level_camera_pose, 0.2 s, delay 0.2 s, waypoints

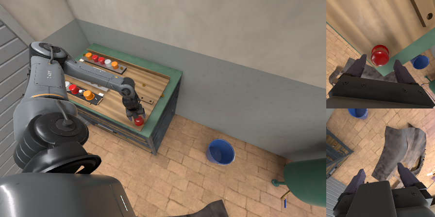R 358 565 -228, 0 100 0, 57 0 -82, 94. L -169 745 346, 0 100 0, 97 0 26, 78. Base. Head 55 61. Camera 831, 0 87 48, 100 0 0
R589641193500600500557500418094 L458686336500600500597500526078 B500500500 E500500

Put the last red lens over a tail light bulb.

L458690336500600500597500526078
